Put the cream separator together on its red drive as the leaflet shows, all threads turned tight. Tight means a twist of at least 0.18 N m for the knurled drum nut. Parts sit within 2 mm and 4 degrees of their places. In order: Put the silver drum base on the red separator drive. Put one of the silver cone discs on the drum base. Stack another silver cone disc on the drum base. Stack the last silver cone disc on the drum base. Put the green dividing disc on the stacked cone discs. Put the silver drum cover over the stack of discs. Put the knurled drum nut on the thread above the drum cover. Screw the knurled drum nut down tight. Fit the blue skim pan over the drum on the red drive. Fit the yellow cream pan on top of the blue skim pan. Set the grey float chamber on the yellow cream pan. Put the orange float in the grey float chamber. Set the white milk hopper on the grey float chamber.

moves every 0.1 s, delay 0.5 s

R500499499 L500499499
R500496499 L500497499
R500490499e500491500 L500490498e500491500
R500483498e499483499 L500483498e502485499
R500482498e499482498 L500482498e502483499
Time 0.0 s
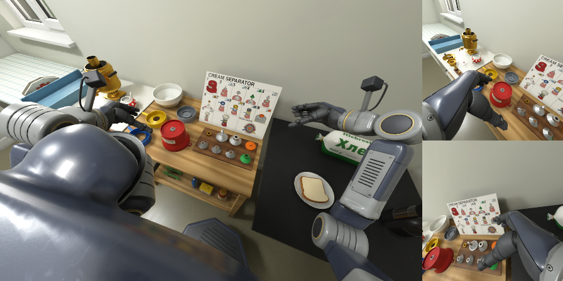C553 R574587342424558530547517587096t515488623i521606624m504606625r487607622l472604602e585612255 L444581331552577537563495422096t515512623i521394624m504394625r487393622l472396602e404598247 E532553

R500487498e500487499 L501487498e501487500
L500493499
L500498499
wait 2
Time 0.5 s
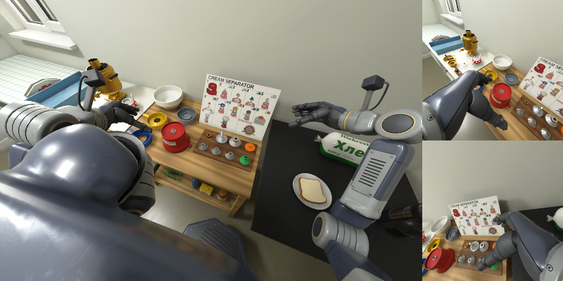C553 R574587342424558530547517587096t515488623i521606624m504606625r487607622l472604602e585612255 L444581331551577537563495422096t515512623i521394624m504394625r487393622l472396602e404598247 E532553

hold
B500503501
B499511504
B497522508
B495532512
B493542516
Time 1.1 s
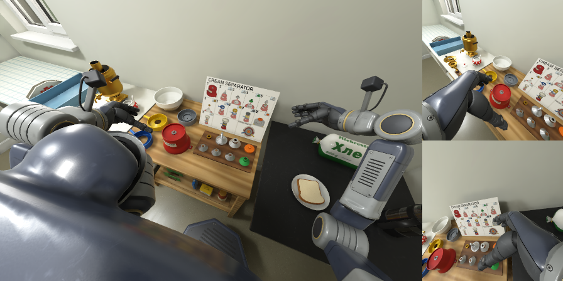C553 R574587342424558530547517587096t515488623i521606624m504606625r487607622l472604602e585612255 L444581331552577537563495422096t515512623i521394624m504394625r487393622l472396602e404598247 E532553

B492550519
B492555520
B491558522
B491561523
B491561523
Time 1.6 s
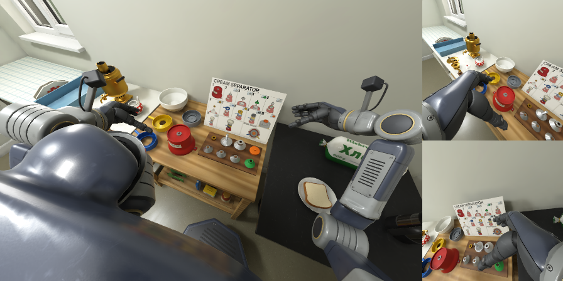C553 R574587342424558530547517587096t515488623i521606624m504606625r487607622l472604602e581612257 L444581331551578537563495423096t515512623i521394624m504394625r487393622l472396602e400598248 E532553

B491559522
B491554521
B492549518
B494542516
B496533512
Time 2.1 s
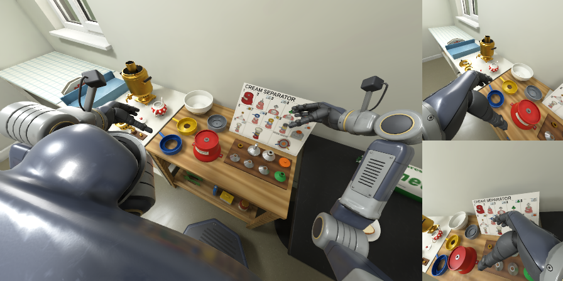C553 R574587342424558530547517587096t515488623i521606624m504606625r487607622l472604602e581612257 L444581331551577537563495422096t515512623i521394624m504394625r487393622l472396602e401598247 E532553

B497522509
B498512505
hold
hold
hold
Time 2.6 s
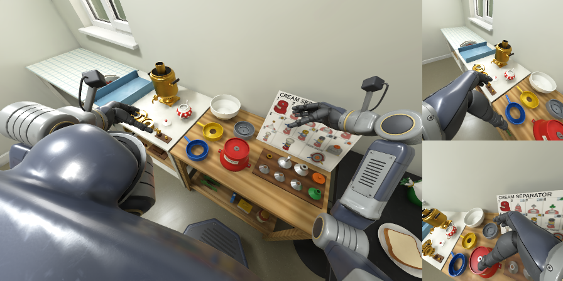C553 R575587341425559530547517587096t515488623i521606624m504606625r487607622l472604602e586612254 L445581331552577537563495422096t515512623i521394624m504394625r487393622l472396602e405598247 E532553

hold
hold
hold
hold
hold
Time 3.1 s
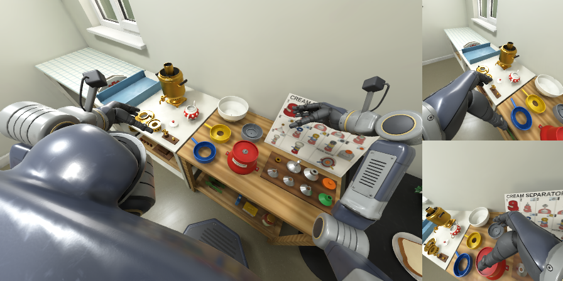C553 R575587341424558530547517587096t515488623i521606624m504606625r487607622l472604602e585612255 L445581331551577537563495422096t515512623i521394624m504394625r487393622l472396602e404598247 E532553

hold
hold
R500499499501500498500
R502499500501499496500e507498498
R504499500502498494500e513495496
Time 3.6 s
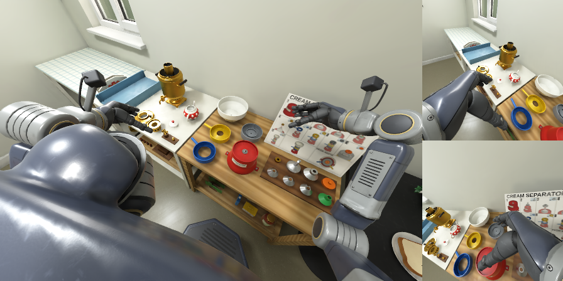C553 R574587342424558530547517587096t515488623i521606624m504606625r487607622l472604602e585612255 L444581331552577537563495422096t515512623i521394624m504394625r487393622l472396602e404598247 E532553

R506500500502498491500e516494494
R507502501503497488500e519492492
R508505500502496486500e522491489
R511508499502496485500e524489486
R514513498501496485500e526488483
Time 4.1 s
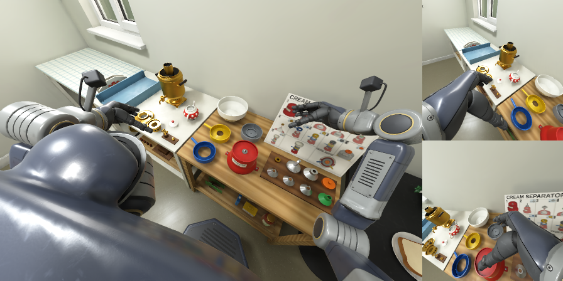C553 R574587342426560530547515587096t515488623i521606624m504606625r487607622l472604602e586612254 L444581331552577537563495422096t515512623i521394624m504394625r487393622l472396602e404598247 E532553

R516518496499496484500e527487480
R518524493498496484500e526486478
R520528490497496484500e524486476
R523531487496496485500e522486475
R523533484495496487500e520485474
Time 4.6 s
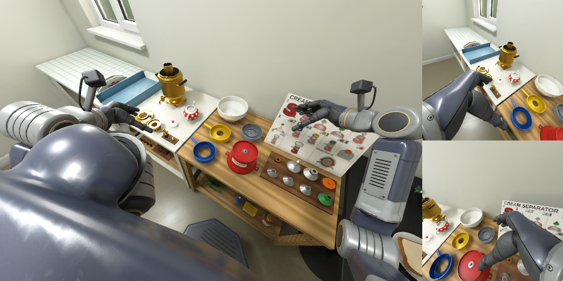C553 R580590343442576528542499591096t515488623i521606624m504606625r487607622l472604602e600606247 L444581331552577537563495422096t515512623i521394624m504394625r487393622l472396602e404598247 E532553

R523533482494497489500e518485475
R522532481494497491500e514487477
R520529481494498492500e511489480
R517524483495499494500e509490484
R512518486496499496500e506493488
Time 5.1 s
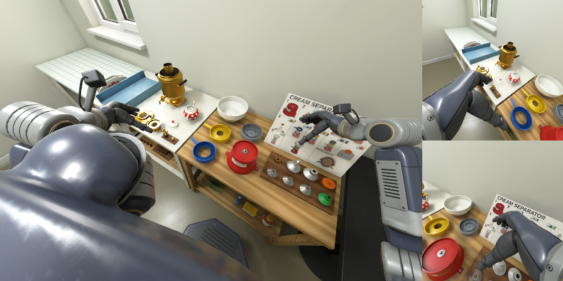C553 R592606338465592519534493594096t515488623i521606624m504606625r487607622l472604602e613599234 L444581331552577537563495422096t515512623i521394624m504394625r487393622l472396602e404598247 E532553

R508511490497499497500e503496492
R503505494e502497497
hold
hold
hold
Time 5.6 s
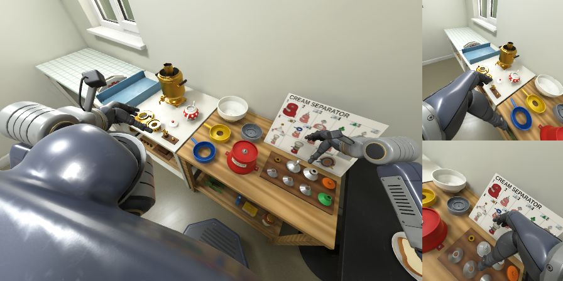C553 R603622328478597508529499596096t515488623i521606624m504606625r487607622l472604602e618593223 L444581331552577537563495422096t515512623i521394624m504394625r487393622l472396602e404598247 E532553

hold
R500499499
hold
R499499499
R499499499
hold
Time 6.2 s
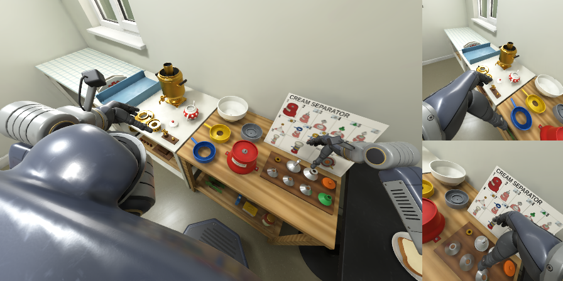C553 R605624327480598506529500596096t515488623i521606624m504606625r487607622l472604602e619592222 L444581331552577537563495422096t515512623i521394624m504394625r487393622l472396602e404598247 E532553

hold
L501500499500501500500
L505502501499505498500
L514504503498511496500e500502505
L524506505497519493500e499502508
L533508506497526489500e499504512
L540508506498532485500e499507516
L545506505500534481500e500507518
L547504505501534478500e501507520
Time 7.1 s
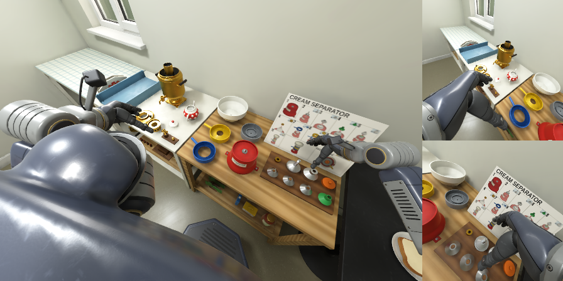C553 R605624327480598506529500596096t515488623i521606624m504606625r487607622l472604602e619592222 L448582332557576531556492418096t515512623i521394624m504394625r487393622l472396602e404598248 E532553

L547504506502532474500e502508522
L545505507502527472500e503509523
L541508510501521472500e504509523
L538514513500515473500e505508522
L535521514498508476500e505507520
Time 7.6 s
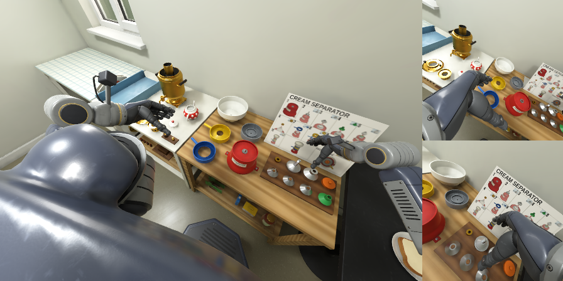C553 R605624326480598506529500596096t515488623i521606624m504606625r487607622l472604602e619592222 L468585334581559492504482402096t515512623i521394624m504394625r487393622l472396602e404600255 E532553

L532526513497503481500e505507518
L528529511496501487500e506506516
L524529508495499491500e506504514
L519526505496498495500e504503510
L513519502497498497500e502502507
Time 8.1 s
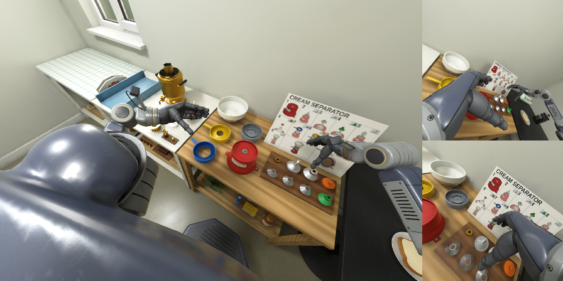C553 R605624326480598506529500596096t515488623i521606624m504606625r487607622l472604602e619592222 L492589338589515456456495410096t515512623i521394624m504394625r487393622l472396602e405605267 E532553

L506510500
hold
hold
hold
hold
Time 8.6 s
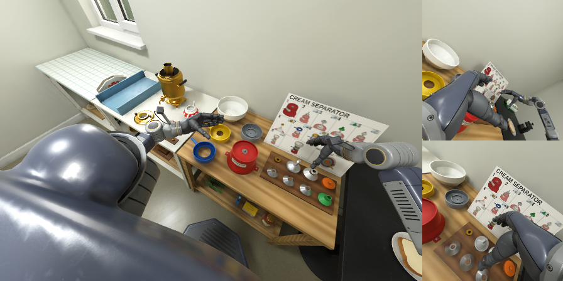C553 R605624326480598506529500596096t515488623i521606624m504606625r487607622l472604602e619592222 L505603343589494455455497411096t515512623i521394624m504394625r487393622l472396602e408608275 E532553

hold
hold
L499499498
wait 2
L500499499
hold
L502500493500498500500
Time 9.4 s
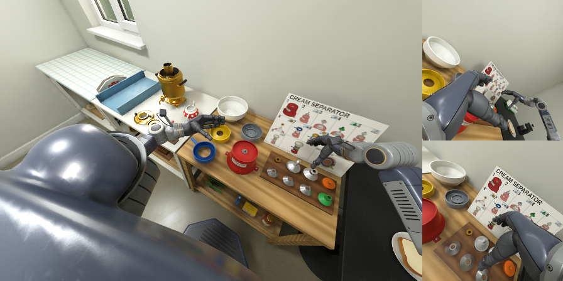C553 R605624326480598506529500596096t515488623i521606624m504606625r487607622l472604602e619592222 L506604344590493456456497410096t515512623i521394624m504394625r487393622l472396602e408608276 E532553

L506500486500495499500
L511500478501492498500
R500499498 L516500471502489498500e508507462
L523500469504486497500e514509457
L530500470505484496500e523512456
L535499476507484495500e532516463
L537499484508486496500
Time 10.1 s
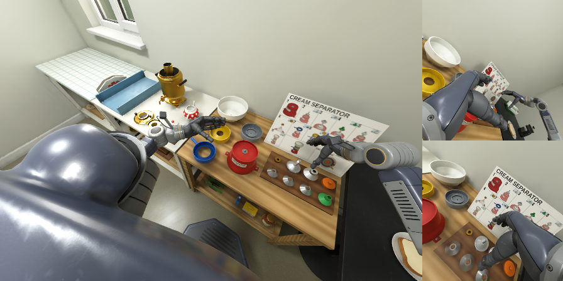C553 R605624326480598506529500596096t515488623i521606624m504606625r487607622l472604602e619592222 L507604341591492459459497409096t515512623i521394624m504394625r487393622l472396602e409609272 E532553

L538499492509487496500
L541498500511488496500
L543497508513490496500
L543496518514492497500
L540495528515494498500e548520531
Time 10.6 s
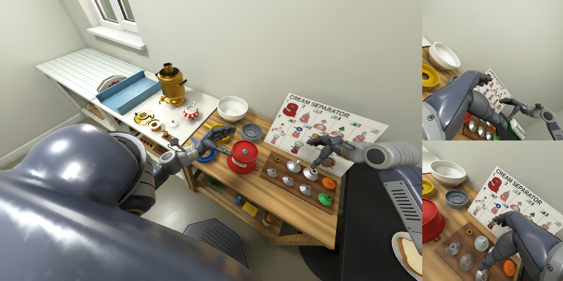C553 R605624326480598506529500596096t515488623i521606624m504606625r487607622l472604602e619592222 L521604328598488484485507401096t515512623i521394624m504394625r487393622l472396602e419615250 E532553

L535495536515498501500
L527496542514501504500
L518495545513505507500
L508495548512508509500
L498496545510510512500
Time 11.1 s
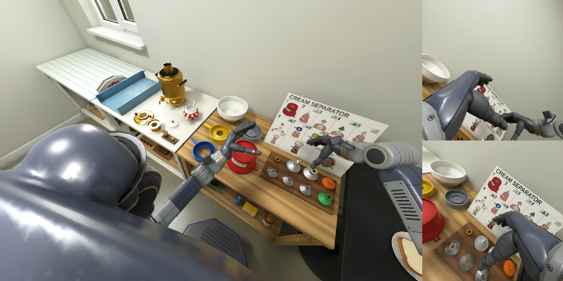C553 R605624326480598506529500596096t515488623i521606624m504606625r487607622l472604602e618592222 L544603332598481502507528404096t515512623i521394624m504394625r487393622l472396602e447627247 E532553

L490498540508511514500e503492552
L483500534506512515500
L477501529504512516500
L474502523503511517500
L472503519503511517500
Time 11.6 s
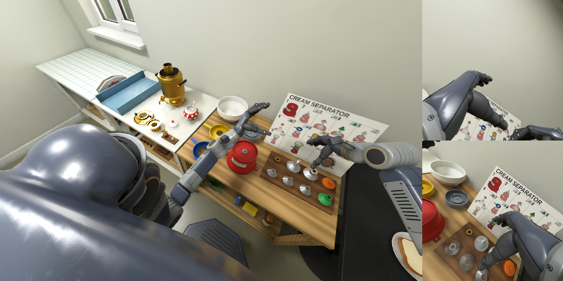C553 R604624326480598506529500596096t515488623i521606624m504606625r487607622l472604602e618592222 L557600355599489493500552415096t515512623i521394624m504394625r487393622l472396602e463632274 E532553

L470504515503511517500
L469504512503511517500
L467505509502510517500
L465506506502510517500
L463507503502510518500
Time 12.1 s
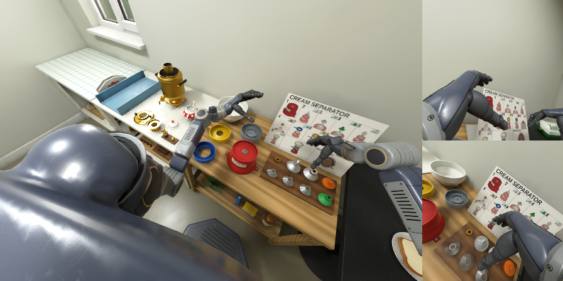C553 R604624326480598506529500596096t515488623i521606624m504606625r487607622l472604602e619592222 L548602372594519472466556424096t515512623i521394624m504394625r487393622l472396602e461627299 E532553

L462508501502509518500e480479519
L462510498503509518500e479481515
L461511495503509518500e478481512
L459512493503508518500e478483508
L459512491503508518500
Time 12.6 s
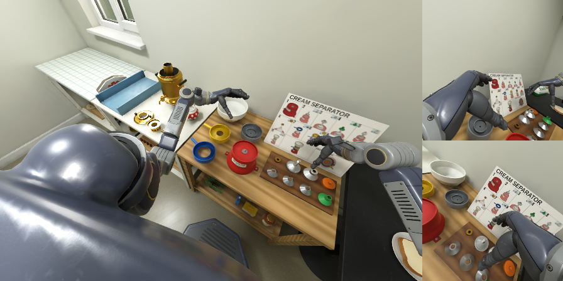C553 R604624326480598506529500596096t515488623i521606624m504606625r487607622l472604602e619592221 L528607378573551455433540438096t515512623i521394624m504394625r487393622l472396602e451615317 E532553

L464511490503507516500
L471510491502505513500
L478507493502503510500
L485505494502503507500
L492502496
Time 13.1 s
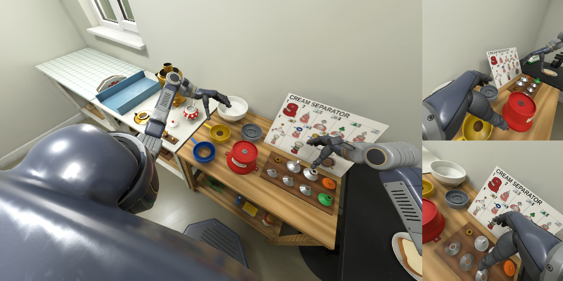C553 R604624326480598506529500596096t515488623i521606624m504606625r487607622l472604602e619592221 L505614376544573448414516451096t515512623i521394624m504394625r487393622l472396602e439606321 E532553

L498500498
hold
hold
hold
hold
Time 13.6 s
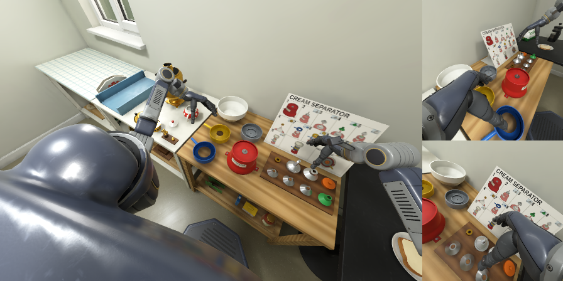C553 R604624326480598506529500596096t515488623i521606624m504606625r487607622l472604602e619592222 L492619372525582448409501458096t515512623i521394624m504394625r487393622l472396602e435604321 E532553

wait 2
E497500
E478499
E448498
E417496
E399495
L501499499 E401495
E423497
hold
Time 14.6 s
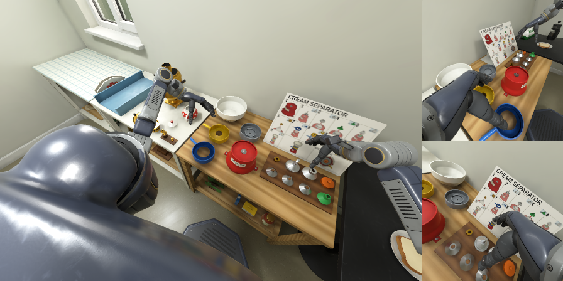C553 R602624328480598505526500596096t515488623i521606624m504606625r487607622l472604602e619592224 L488619372525582449410500456096t515512623i521394624m504394625r487393622l472396602e432604319 E531553

hold
hold
hold
hold
hold
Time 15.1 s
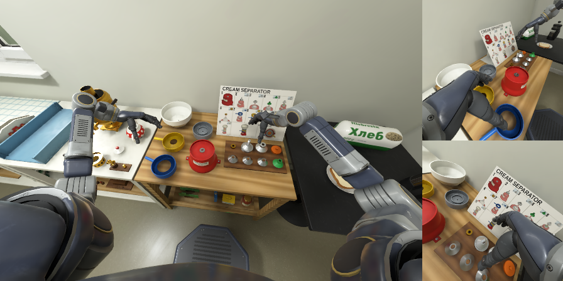C552 R548625363480598496480500598096t515488623i521606624m504606625r487607622l472604602e610593278 L426620350546582466440500420096t515512623i521394624m504394625r487393622l472396602e401605278 E504552

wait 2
Ri501500500r500494501l500499500
Ri502500500m501500500r500467498l502482507
Rm502500500r502438474l505451500
Ri502500500m502500500r502443453l507437475
Rr503467451l505454453
Rr502492470l503481460
Rr500499490l500499479
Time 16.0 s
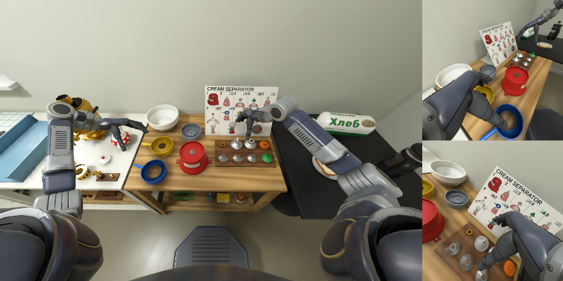C552 R539625366480598494473500596096t515488623i521606624m504606625r487606622l472604602e606593285 L418620345548582469445500416096t515512623i521394624m504394625r487393622l472396602e398605271 E500552

Rl501500496
R500496500t500505501i500492501m500495500r500501496l501501496
R500490502
R501499505m500495500
R501524509t500505500m500495500r500500499
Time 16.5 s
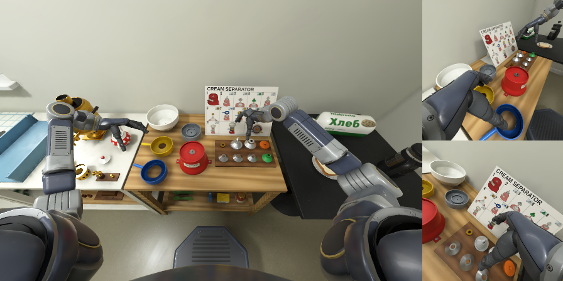C552 R539625366480598494473500596096t515488623i524605624m506606625r490540572l478538567e606593285 L418620345548582469445500416096t515512623i521394624m504394625r487393622l472396602e398605271 E500552

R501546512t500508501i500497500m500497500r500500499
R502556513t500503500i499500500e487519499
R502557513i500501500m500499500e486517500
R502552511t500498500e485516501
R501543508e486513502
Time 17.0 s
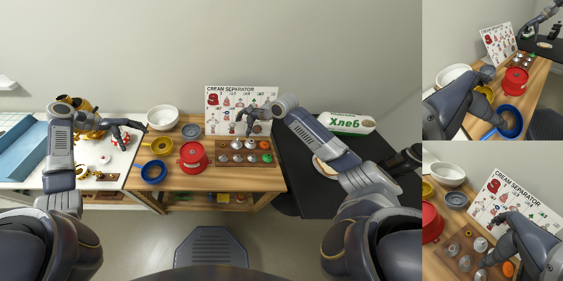C552 R539623367480598494473500596092t515493624i524597625m506602625r490541567l479539560e606592286 L418620345548582469445500416096t515512623i521394624m504394625r487393622l472396602e398605271 E500552

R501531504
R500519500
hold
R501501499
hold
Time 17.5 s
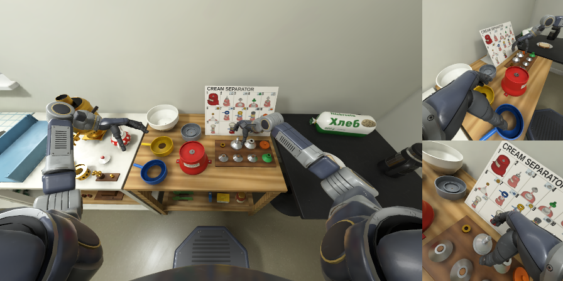C552 R539651375480598494473501596086t515497624i524598625m506598625r490540566l479539559e599601286 L418620345548582469445500416096t515512623i521394624m504394625r487393622l472396602e398605271 E500552

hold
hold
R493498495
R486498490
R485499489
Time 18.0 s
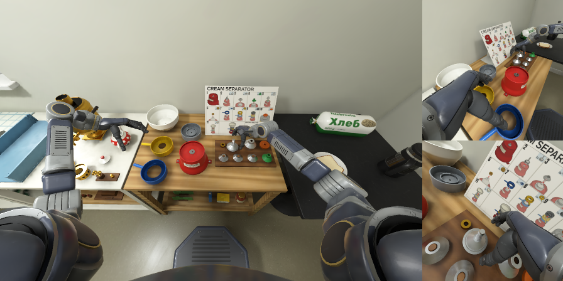C552 R539661376480598494473500596087t515496625i524598625m506598625r490540566l479539559e596604285 L418619345548582469445500416096t515512623i521394624m504394625r487393622l472396602e398605271 E500552

R488499491
R493499495
hold
hold
hold
hold
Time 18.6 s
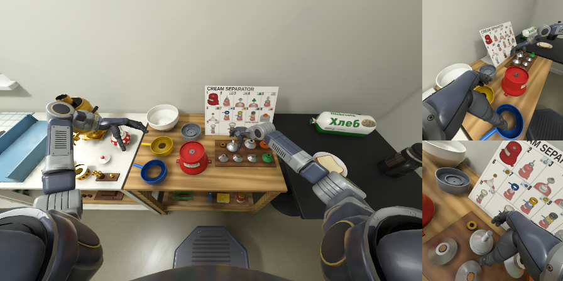C552 R534660373480598494473500596087t515496625i524598625m506598625r490540566l479539559e595606284 L418619345548582469445500416096t515512623i521394624m504394625r487393622l472396602e398605271 E500552

R500510498
R501520498e495503500
R501523499500500499500
R501519499
R500511499
R500503499
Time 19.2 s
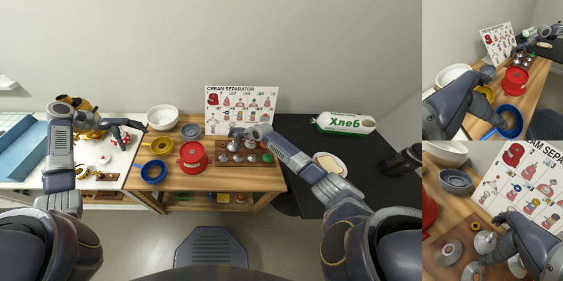C552 R533661372480598494473500596087t515496625i524598625m506598625r490540566l479539559e595606284 L418619345548582469445500416096t515512623i521394624m504394625r487393622l472396602e398605271 E500552

hold
hold
Rt500504500i500496500m500495500
Ri500495500
Rt500504500i500495500m500495500
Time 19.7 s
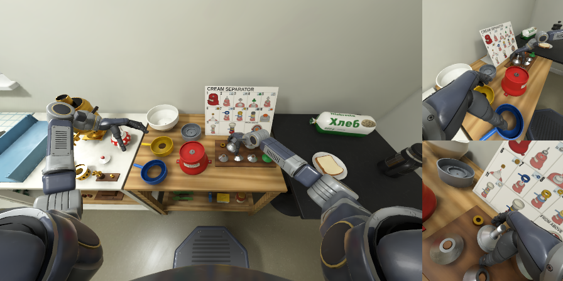C552 R533671372481598494473500596086t515496625i524598625m506598625r490540566l479539559e592609284 L418620345548582469445500416096t515512623i521394624m504394625r487393622l472396602e398605271 E500552

Rt500504500i500495500m500494501
Rt500504500i500495500
Rt500504500i500495500m500495500
R501501499500500500500t500504500i500495500m500495500
Rt500504500i500495500m500495500
